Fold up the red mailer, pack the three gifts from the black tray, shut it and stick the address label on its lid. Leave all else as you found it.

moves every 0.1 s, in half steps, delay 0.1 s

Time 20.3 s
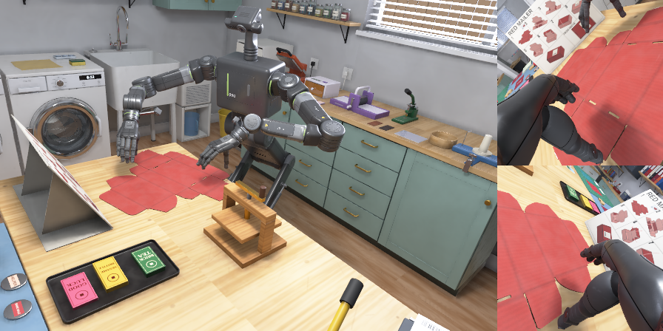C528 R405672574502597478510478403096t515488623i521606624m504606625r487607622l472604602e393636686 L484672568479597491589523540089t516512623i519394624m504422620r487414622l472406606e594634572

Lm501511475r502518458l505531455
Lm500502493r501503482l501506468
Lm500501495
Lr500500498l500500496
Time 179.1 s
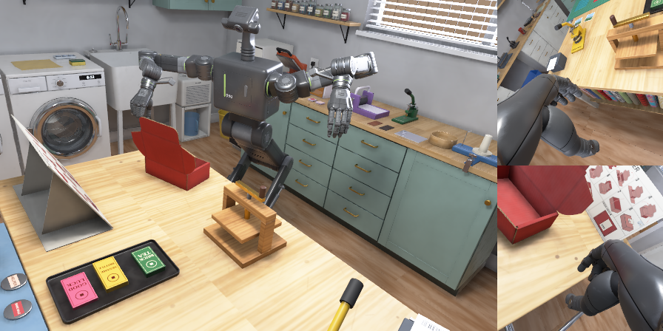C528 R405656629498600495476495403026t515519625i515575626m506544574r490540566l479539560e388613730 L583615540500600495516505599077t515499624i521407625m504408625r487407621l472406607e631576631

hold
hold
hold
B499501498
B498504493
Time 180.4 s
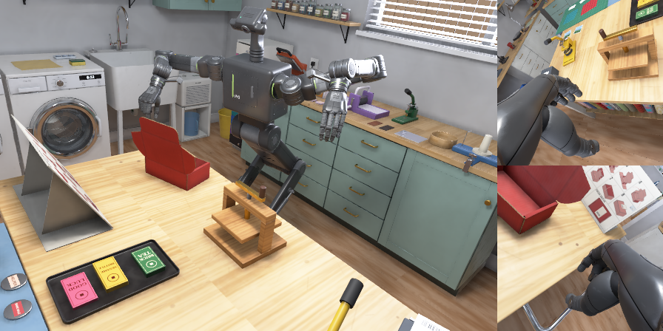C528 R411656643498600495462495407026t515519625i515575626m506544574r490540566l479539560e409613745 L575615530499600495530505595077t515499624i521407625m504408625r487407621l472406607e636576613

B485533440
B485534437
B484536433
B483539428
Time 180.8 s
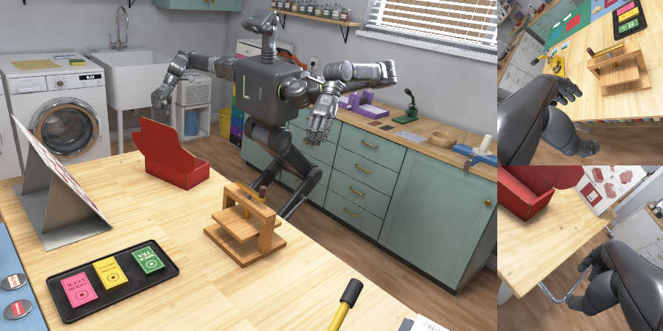C528 R421656659497600496447495415026t515519625i515575626m506544574r490540566l479539560e437613760 L564615519498600496546505589077t515499624i521407625m504408625r487407621l472406607e637576590

B482541424
B482543421
B481545419
B481546417
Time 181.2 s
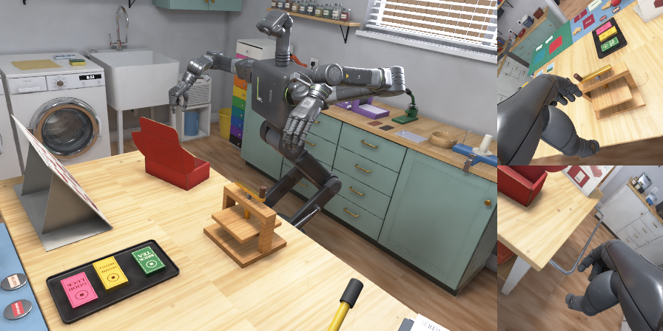C528 R438656676496600496430495429026t515519625i515575626m506544574r490540566l479539560e476613771 L546615508497600496564505576077t515499624i521407625m504408625r487407621l472406607e634576561

B481546415
L497500497 B480547414
B480548413
B480547414
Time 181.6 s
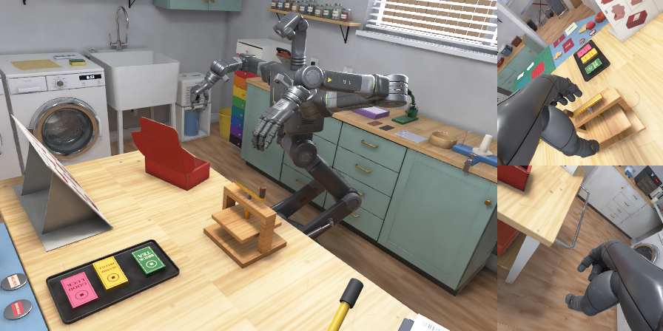C528 R461656690496600498414495449026t515519625i515575626m506544574r490540566l479539560e522613773 L523615501496600497582505558077t515499624i521407625m504408625r487407621l472406607e622576530

B480547414
B481547415
B481547415
B481546416
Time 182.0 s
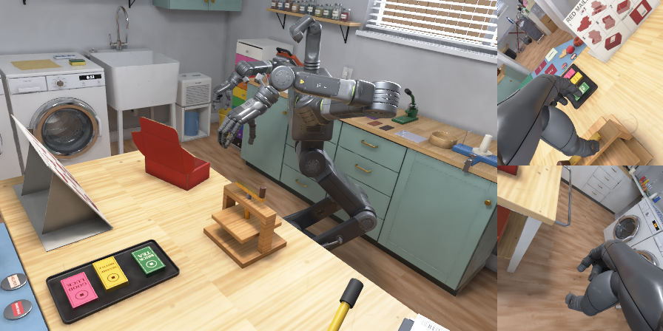C528 R488656698495600499404495472026t515519625i515575626m506544574r490540566l479539560e567613763 L500615499496600498593505535077t515499624i521407625m504408625r487407621l472406607e602576502

B481545418
B482543421
B482541424
B483539427
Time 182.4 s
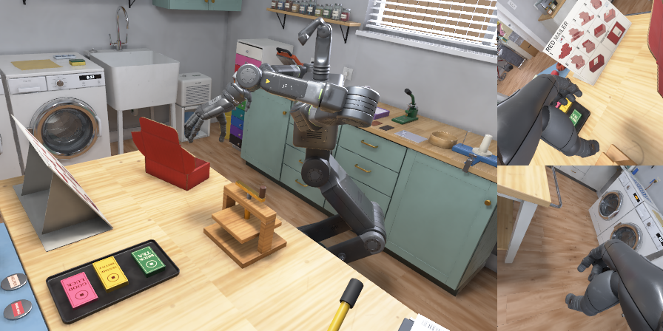C528 R513656699495600500400495496026t515519625i515575626m506544574r490540566l479539560e606613743 L477615503495600499599505512077t515499624i521407625m504408625r487407621l472406607e578576482

B484537432
B485535436
B485532440
B486530445
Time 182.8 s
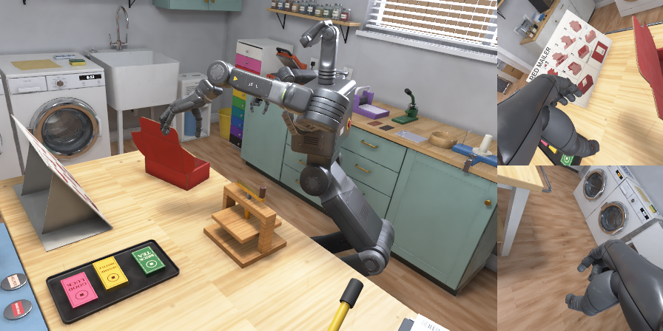C528 R535656695495600501402495517026t515519625i515575626m506544574r490540566l479539560e635613719 L460615511495600500599505491077t515499624i521407625m504408625r487407621l472406607e553576469

B488527451
B489524456
B490520461
B492518467
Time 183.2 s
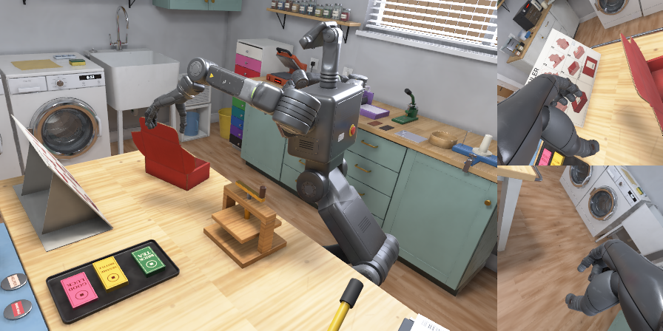C528 R550656689495600502405495532026t515519625i515575626m506544574r490540566l479539560e653613698 L448615518495600501597505476077t515499624i521407625m504408625r487407621l472406607e535576463

B494514473
B495511479
B496507486
B498504492
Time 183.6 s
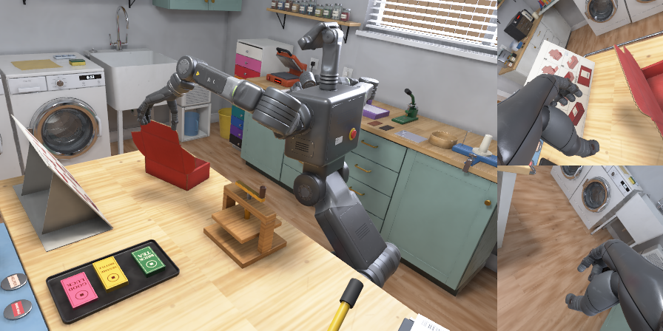C528 R558656685495600502408495540026t515519625i515575626m506544574r490540566l479539560e661613685 L441615524496600501595505468077t515499624i521407625m504408625r487407621l472406607e523576462

hold
hold
hold
hold
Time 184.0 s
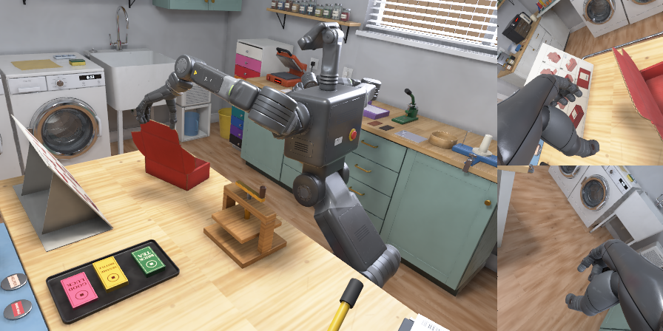C528 R560656685495600502409495541026t515519625i515575626m506544574r490540566l479539560e663613683 L441615525495600501594505466077t515499624i521407625m504408625r487407621l472406607e522576462

hold
L494514472498492500500
L487528440498482500500
L481542410498472498500
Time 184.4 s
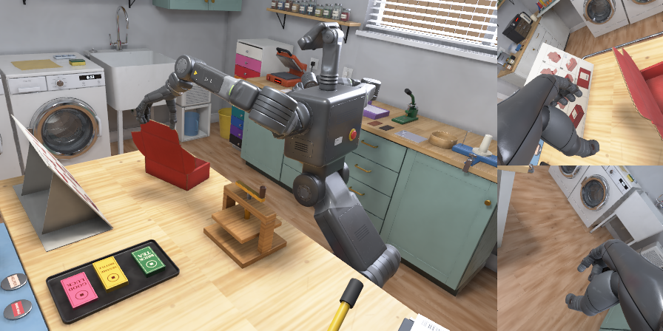C528 R560656685495600502409495541026t515519625i515575626m506544574r490540566l479539560e663613683 L441616524495600501595505468077t515499624i521407625m504408625r487407621l472406607e522576461

L478548397497468497500
L477552390497466497500
L476552388494464499500
L476554388494464499500
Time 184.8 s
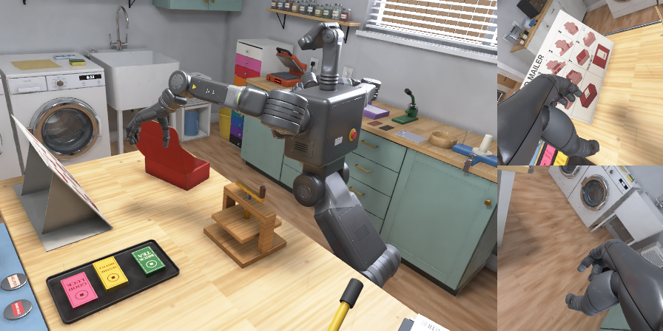C528 R560656685495600502409495541026t515519625i515575626m506544574r490540566l479539560e663613683 L437625504497600499599503488077t515499624i521407625m504408625r487407621l472406607e529576460

L476554388495464497500
L476554386497464497500
L476554386494464499500
L476554388494466499500
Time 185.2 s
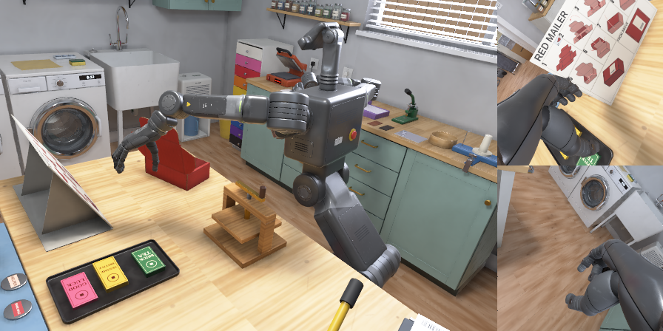C528 R560656685495600502409495541026t515519625i515575626m506544574r490540566l479539560e663613683 L433636481500600496599501512077t515499624i521407625m504408625r487407621l472406607e531576460

L476552388494466499500
L476552388497464497500
L474554388494464499500
L476556388494464499500
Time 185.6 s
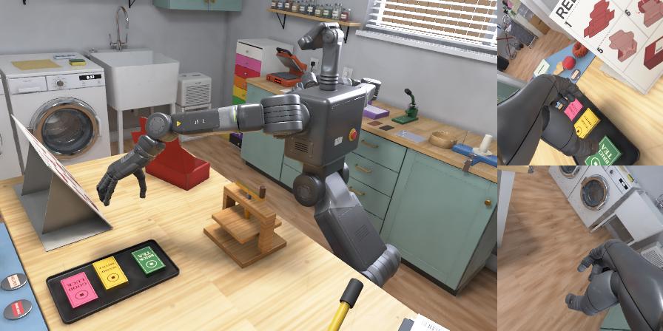C528 R560656685495600502409495541026t515519625i515575626m506544574r490540566l479539560e663613683 L429647458503600494594500535077t515499624i521407625m504408625r487407621l472406607e526578460

L476558394494466499500
L480568414496472499500
L485576439496480499500
L491574467498490500500
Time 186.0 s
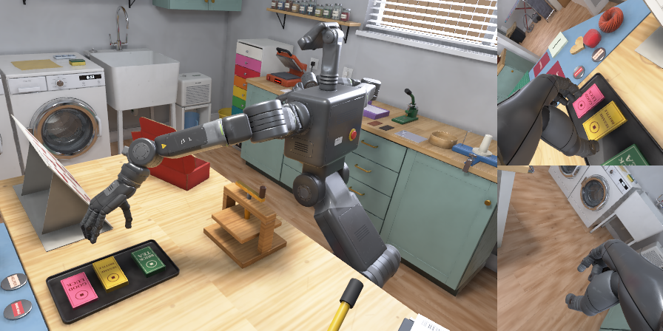C528 R560656685495600502409495541026t515519625i515575626m506544574r490540566l479539560e663613683 L425659437506600492584500555077t515499624i521407625m504408625r487407621l472406607e517584460

L496560489
L500534502
hold
hold
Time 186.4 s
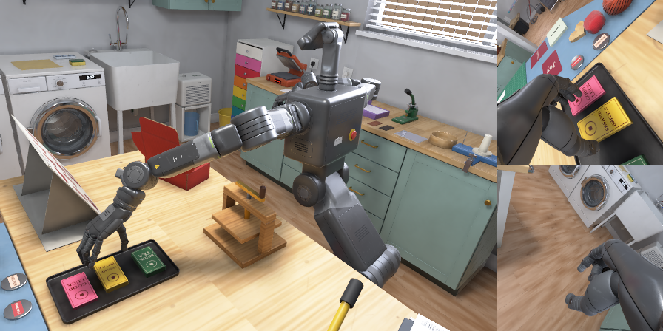C528 R560656685496600502409495541026t515519625i515575626m506544574r490540566l479539560e663613683 L424671433506599492581499559077t515499624i521407625m504408625r487407621l472406607e512589460

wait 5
L500496502
hold
hold
hold
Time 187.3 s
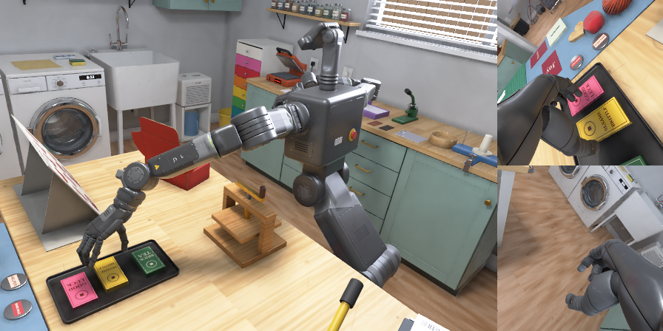C528 R560656685496600502409495541026t515519625i515575626m506544574r490540566l479539560e663613683 L424671433506599492581500559077t515499624i521407625m504408625r487407621l472406607e511589460

L504512501t500498500i500502500m500501500r500502500l500501500
L508528500500502500500
L511540498
L509538498500502500500l501501501
L506538499l501502501
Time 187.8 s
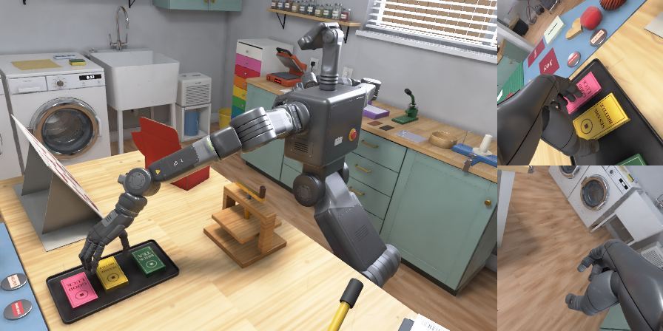C528 R560656685496600502409495541026t515519625i515575626m506544574r490540566l479539560e663613683 L425676432506599492582500558074t516498624i521409625m504408625r487409621l472407608e511590460

L504536501498502500500l500501501
L502530502l500499500
L499520504
L499514504
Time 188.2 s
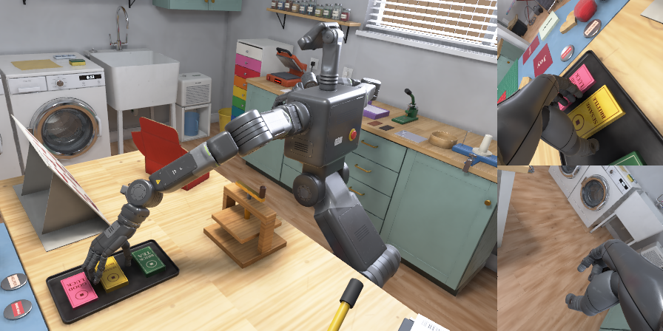C528 R560656685496600502409495541026t515519625i515575626m506544574r490540566l479539560e663613683 L426684432506599491582500557074t515497624i521409625m504408625r487409621l472408608e508592461

L500510502
hold
L500500502
hold
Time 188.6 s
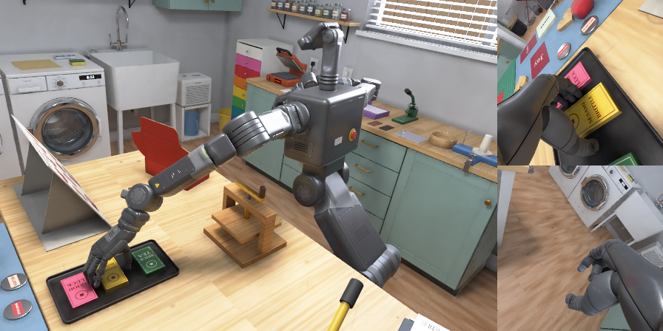C528 R560656685496600502409495541026t515519625i515575626m506544574r490540566l479539560e663613683 L426686432506599491582500557074t515497624i521409625m504408625r487409621l473407608e507593461

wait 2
Lt500492500i500506500m500506500r500506500l500504501
Lt500487500i500512500m500511500r500511500l500510501
Lt500486500i500513500m500512500r500512500l500512501
Lt500499500i500502500m500504500r500505500l500505500
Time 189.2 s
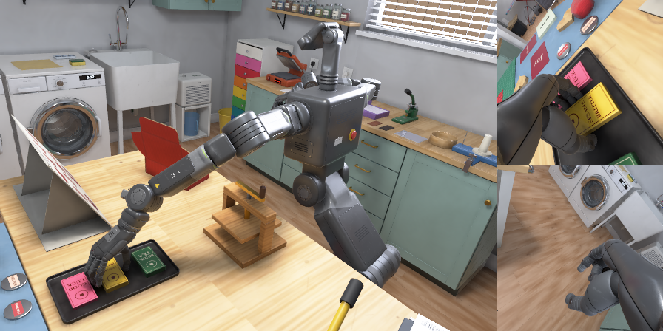C528 R560656685496600502409495541026t515519625i515575626m506544574r490540566l479539560e663613683 L426686432506599491582500557056t516488624i521417625m504416625r487417622l473415609e507593461

Lt500495500i500501500m500499500r500503500l500503500
Lt500487499i499504500m500499500r500501500l500501500
Lt501482498i499508500m500502500r500502500
Li500509499r500503500
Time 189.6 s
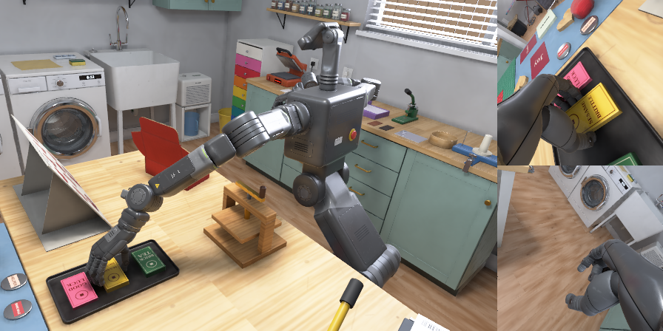C528 R560656685496600502409495541026t515519625i515575626m506544574r490540566l479539560e663613683 L426686432506599491582500557053t516485624i521418625m504418625r487419622l473420609e507593461

Lt500484498i500512499m500506500l500502500
Lm500506499l500503500
L499500504m500505499
Lt500483497r501504499
L501500504500500500500
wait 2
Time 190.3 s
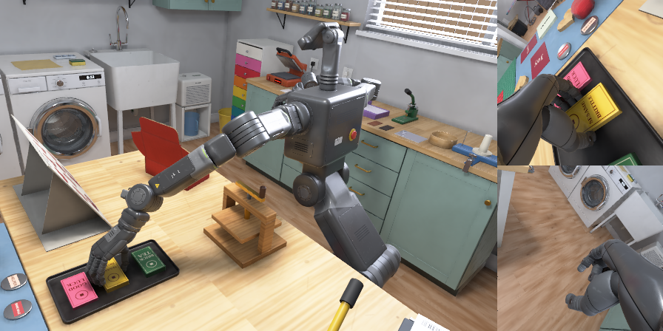C528 R560656685495600502409495541026t515519625i515575626m506544574r490540566l479539560e663613683 L426686432506599491582500557051t516485624i521419626m504419625r488420621l473422609e507593461

hold
L501468504
L500434508
L503396515500504500500e548464488
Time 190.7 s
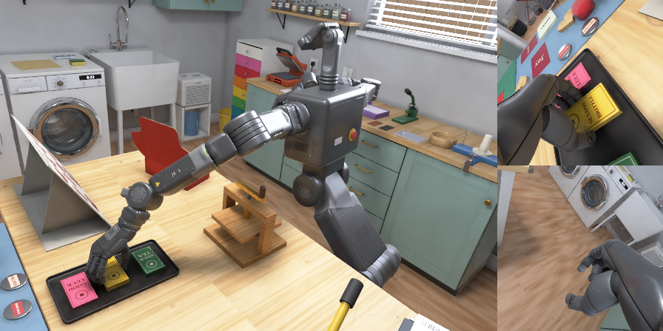C528 R560656685496600502409495541026t515519625i515575626m506544574r490540566l479539560e663613683 L426683432506599491582500557051t516485624i521419626m504419625r488420621l473422609e508593461

L506378528500506500500
L507372543500510500500
L510378557500514500500
L513396579500518500500
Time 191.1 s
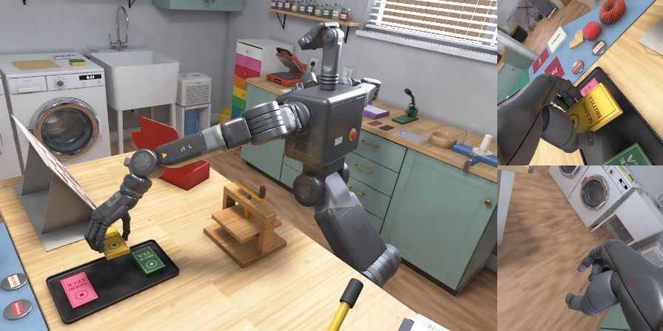C528 R560656685495600503409495541026t515519625i515575626m506544574r490540566l479539560e663613683 L427661438505599491585500553051t516485624i521419626m504419625r488420621l473422609e517584460

L517410598500522500500
L520424613500526498500
L521434619500528498500
L520440621502530498500
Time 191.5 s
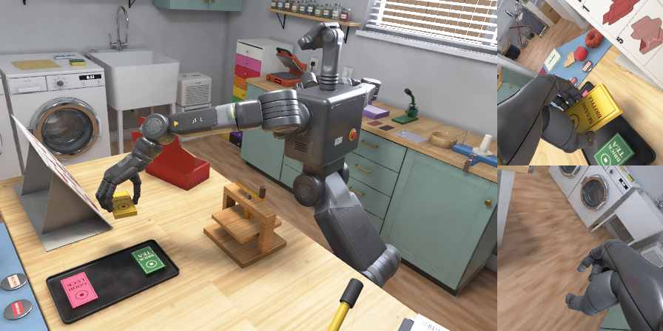C528 R560656685496600502409495541026t515519625i515575626m506544574r490540566l479539560e663613683 L430644456504599490592501540051t516485624i521419626m504419625r488420621l473422609e526576461

L520442621502530500500
L522440622502530500500
L522440622500528498500
L522440624500528498500e496500501
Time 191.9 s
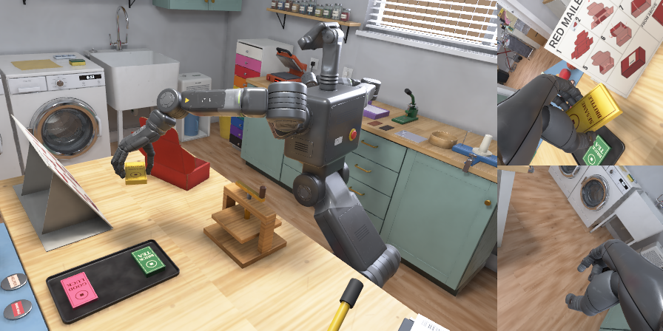C528 R560656685496600502409495541026t515519625i515575626m506544574r490540566l479539560e663613683 L434632479501599489598501521051t516485624i521419626m504419625r488420621l473422609e530571462

L522442622502528498500e483520494
L520442623502530500500e474520496
L520442621502530500500
L522450624500530498500
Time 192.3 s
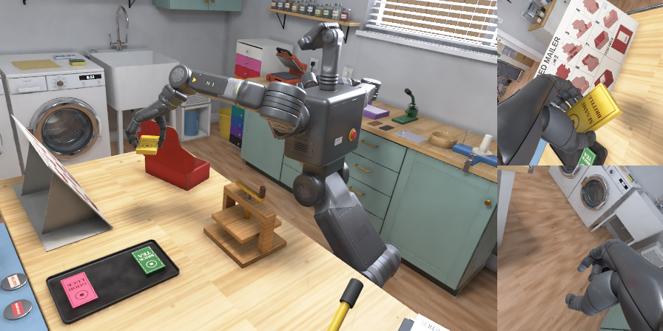C528 R560656685496600502409495541026t515519625i515575626m506544574r490540566l479539560e663613683 L438621503499599489600501502051t516485624i521419626m504419625r488420621l473422609e528573462

L522456630500532498500
L522470632500536498500t499482497r500503500
L522480632502538498500
L522488632502540500500
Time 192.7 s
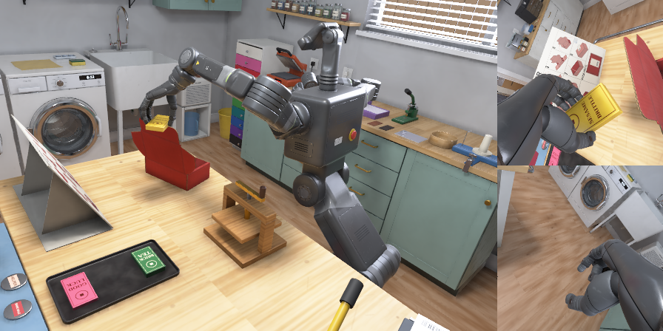C528 R560656685496600502409495541026t515519625i515575626m506544574r490540566l479539560e663613683 L442613528498599489598500479051t515485624i521419626m504419625r488420621l473422609e518571465

L522492632502540500500
L522500632502540500500e428488549
L522510632502536498500
L521532626502526498500
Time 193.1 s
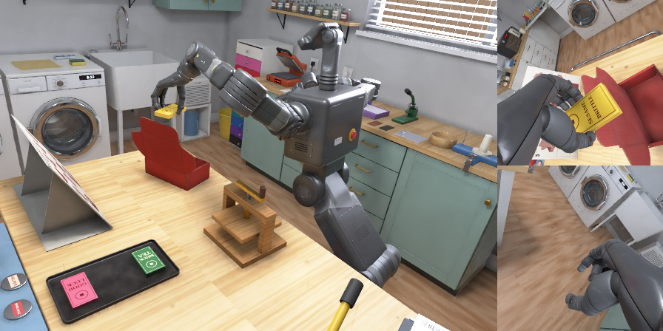C528 R560656685496600503409495541026t515519625i515575626m506544574r490540566l479539560e663613683 L446612553495599490589500454051t515485624i521419626m504419625r487420622l473422609e503570473

L518560615502516498500
L513590591502508500500
L508610563502504500500
L503624533
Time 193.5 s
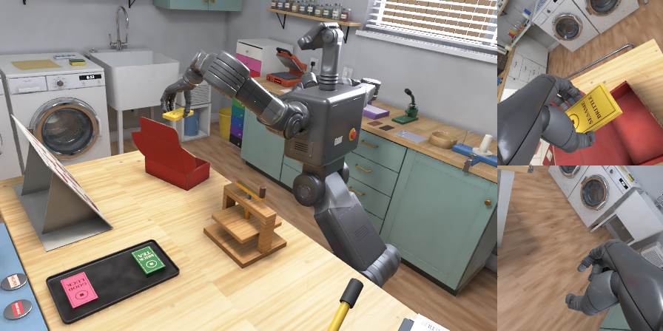C528 R560656685496600502409495541026t515519625i515575626m506544574r490540566l479539560e663613683 L449625573494599490584499445051t515485624i521419626m504419625r487420622l473422609e492564487

L497628512
L495630497
L495622493
L495602493
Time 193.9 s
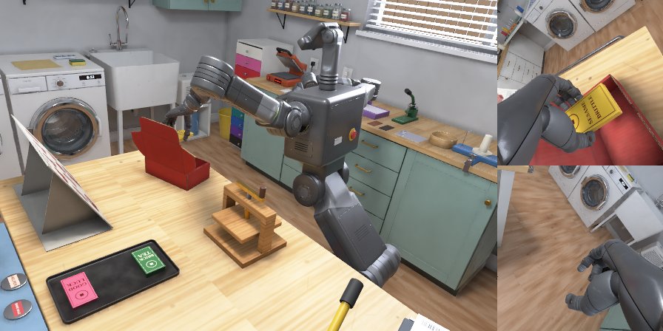C528 R560656685496600502409495541026t515519625i515575626m506544574r490540566l479539560e663613683 L449650576494599491583500445051t515485624i521419626m504419625r487420622l473422609e482568494

L497576495
L499544496
hold
hold
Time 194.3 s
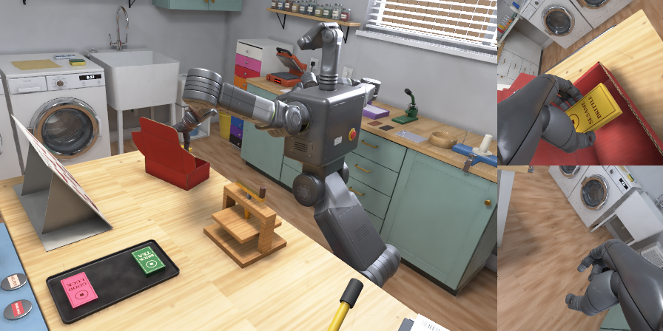C528 R560656685496600502409495541026t515519625i515575626m506544574r490540566l479539560e663613683 L448664575494599491583500445051t515485624i521419626m504419625r487420622l473422609e476577496

hold
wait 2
L500500498
hold
Lt501482498i500510499r500503500
